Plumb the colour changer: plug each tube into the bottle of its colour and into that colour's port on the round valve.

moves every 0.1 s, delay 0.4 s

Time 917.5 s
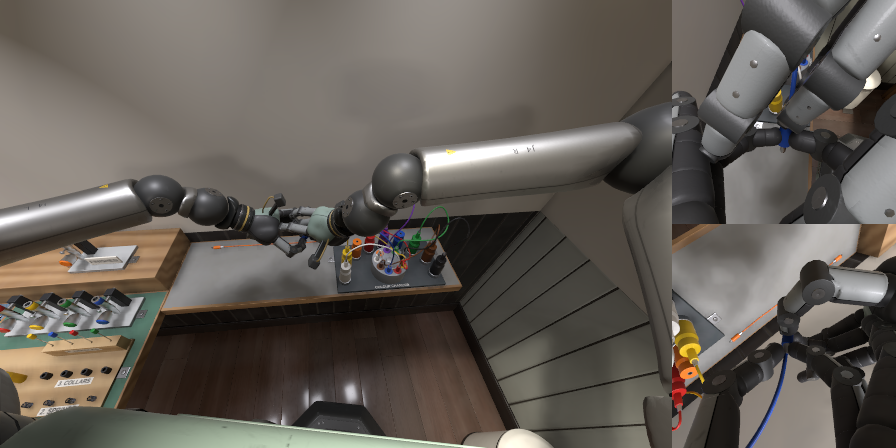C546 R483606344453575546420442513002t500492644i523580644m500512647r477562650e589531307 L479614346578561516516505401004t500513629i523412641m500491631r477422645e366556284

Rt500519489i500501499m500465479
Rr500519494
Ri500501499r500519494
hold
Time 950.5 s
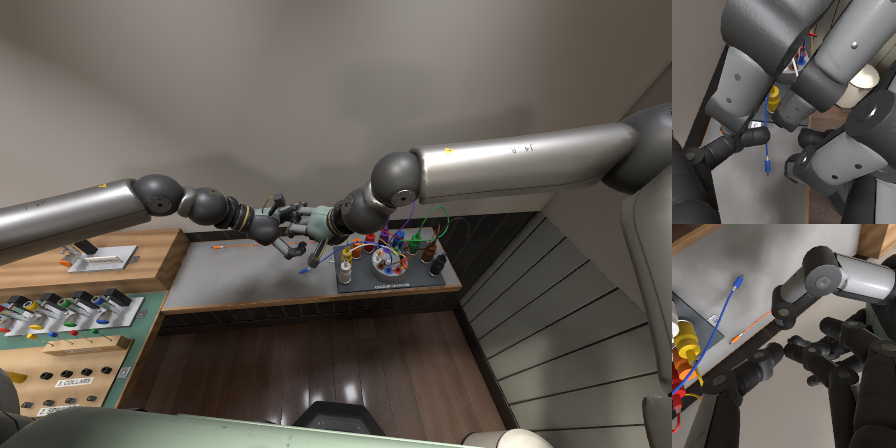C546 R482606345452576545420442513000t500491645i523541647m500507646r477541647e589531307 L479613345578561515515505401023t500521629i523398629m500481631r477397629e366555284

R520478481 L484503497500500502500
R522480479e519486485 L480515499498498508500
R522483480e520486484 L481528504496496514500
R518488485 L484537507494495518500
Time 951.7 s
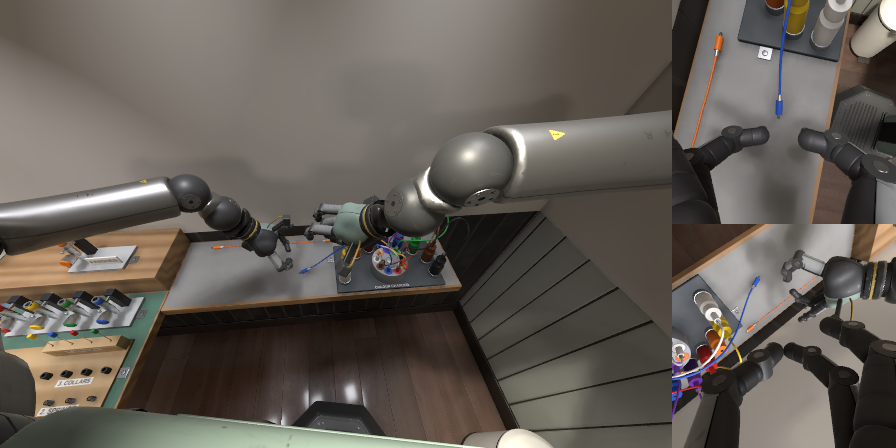C546 R496593332452576545420442513000t500490645i523541647m500507646r477541647e603522297 L465640349548587511523500403024t500521629i523398629m500480631r477397629e374555295

hold
hold
hold
hold
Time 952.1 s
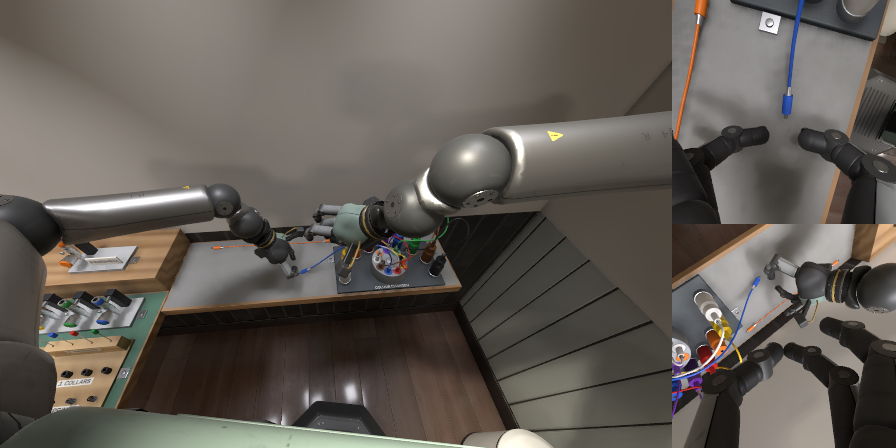C546 R496594332452576545420442513000t500490645i523541647m500507646r477541647e603522297 L467653351537592510526500403024t500521629i523398629m500480631r477397629e383559303

hold
L503504499
L506510499
L507513500500501500500
L506513500
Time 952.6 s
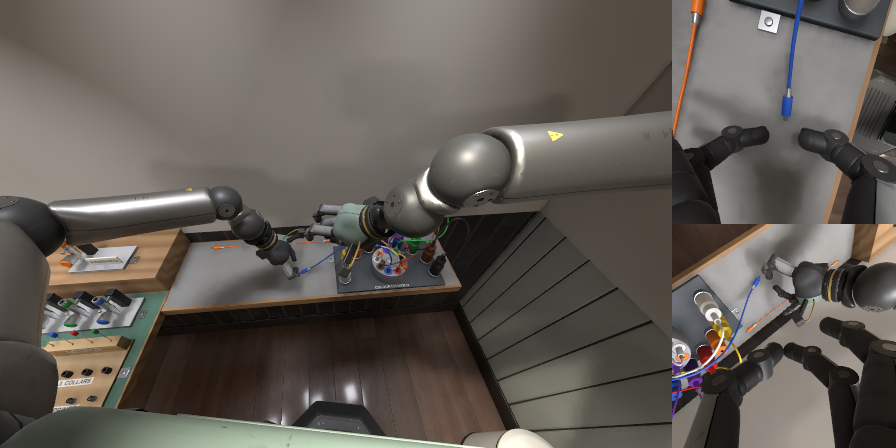C546 R496594332452576545420442513000t500490645i523541647m500507646r477541647e603522297 L467654351537592510526501403024t500521629i523398629m500480631r477397629e383560304

L505511500
L505509499
L503505499
L501501499
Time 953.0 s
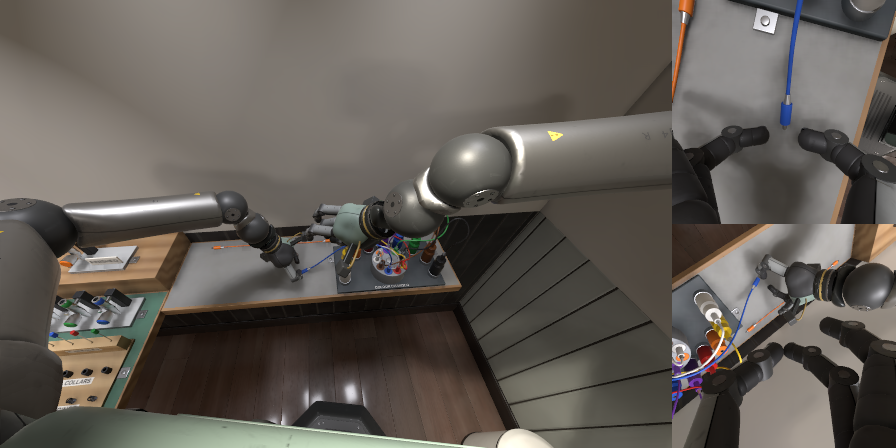C546 R496594332452576545420442513000t500490645i523541647m500507646r477541647e603522297 L469658351537592510525500403024t500521629i523398629m500480631r477397629e385562305

hold
hold
L501500499
L501502500
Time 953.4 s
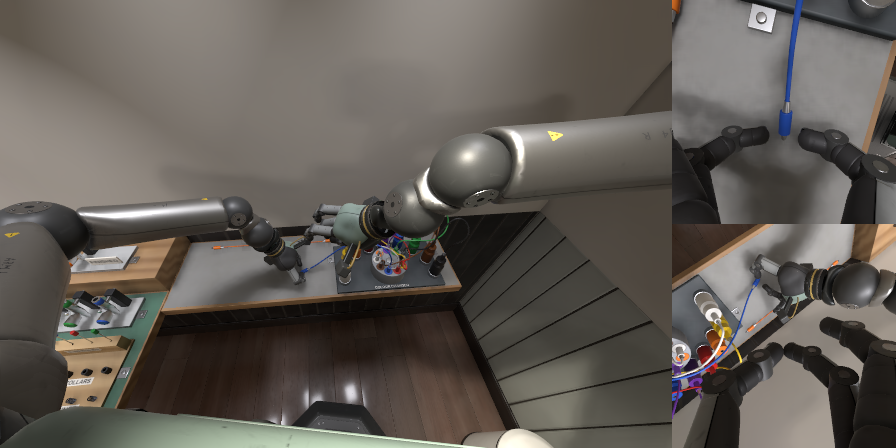C546 R496594332452576545420442513000t500490645i523541647m500507646r477541647e603522297 L471662352537592510525501403024t500521629i523398629m500480631r477397629e387564306

L502503500
L502503499
L502503499
L502504499
L502503499
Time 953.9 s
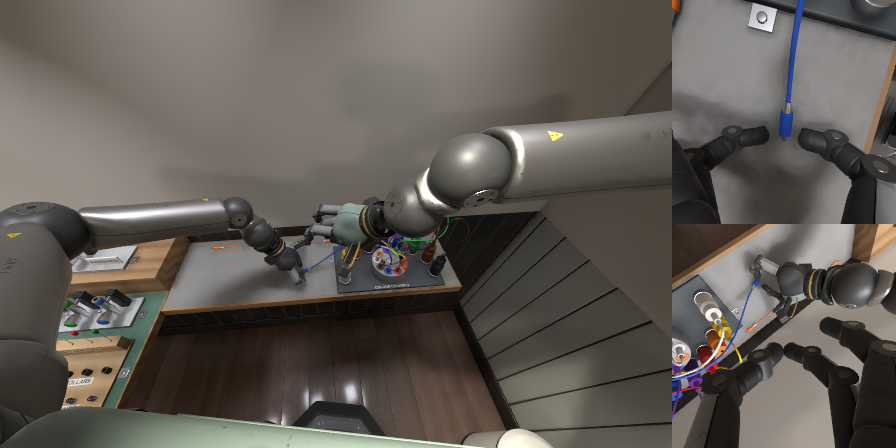C546 R496594332452576545420442513000t500490645i523541647m500507646r477541647e603522297 L471663352537592510525501403024t500521629i523398629m500480631r477397629e387565306

Lr500500499
hold
Lr500501501
Lr500499500
